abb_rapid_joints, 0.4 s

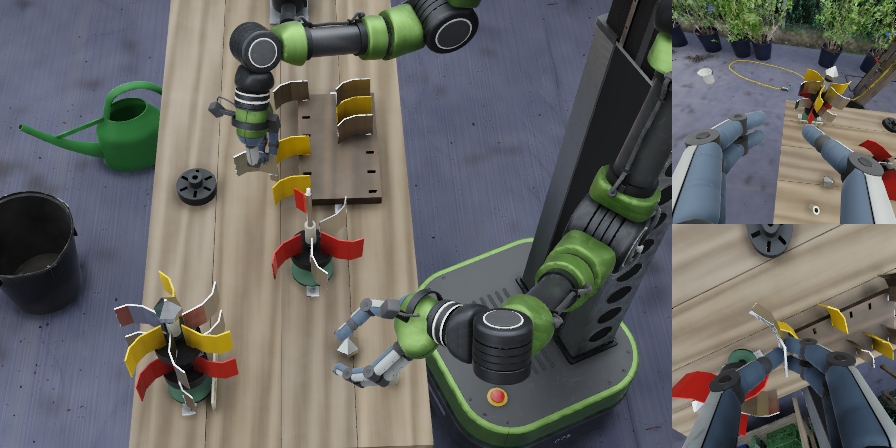R joints 4 12 91 28 -85 129, 554 -214 182, -13 -6 -99, -64 -76 13, 0, tips 0 -7 144, 12 7 146, -12 6 147. L joints 28 13 104 69 -104 47, 622 302 373, 78 -28 -56, -34 -94 0, 40, tips 0 29 145, 12 -28 147, -12 -28 147. Torso joints 790. Base. Camera 873 844 1543, -23 -52 -82, -91 41 -1
T_ROB_R: MoveAbsJ [4.3,11.7,91.3,27.9,-85.1,129.2], vmax, fine, tool0;
T_ROB_R: g_MoveTo 0.0;
T_ROB_R: Set_thumb [0.0,-6.6,144.0];
T_ROB_R: Set_index [11.5,6.9,145.8];
T_ROB_R: Set_middle [-11.5,6.2,146.8];
T_ROB_L: MoveAbsJ [28.4,13.1,104.4,68.6,-104.4,47.5], vmax, fine, tool0;
T_ROB_L: g_MoveTo 39.9;
T_ROB_L: Set_thumb [0.0,28.7,145.4];
T_ROB_L: Set_index [11.5,-28.4,146.6];
T_ROB_L: Set_middle [-11.5,-28.3,146.9];
Set_torso [790.1];
Set_base [0.0,0.0,0.0];

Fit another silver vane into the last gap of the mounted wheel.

T_ROB_R: MoveAbsJ [-8.0,11.8,88.1,21.1,-74.1,145.3], vmax, fine, tool0;
T_ROB_R: Set_thumb [0.0,16.4,130.0];
T_ROB_R: Set_index [11.5,-12.3,135.7];
T_ROB_R: Set_middle [-11.5,-16.1,134.6];
T_ROB_L: g_MoveTo 39.5;
T_ROB_L: Set_thumb [0.0,28.0,145.2];
T_ROB_L: Set_index [11.5,-28.4,146.5];
T_ROB_L: Set_middle [-11.5,-27.7,147.1];
Set_base [0.0,-0.1,0.0];
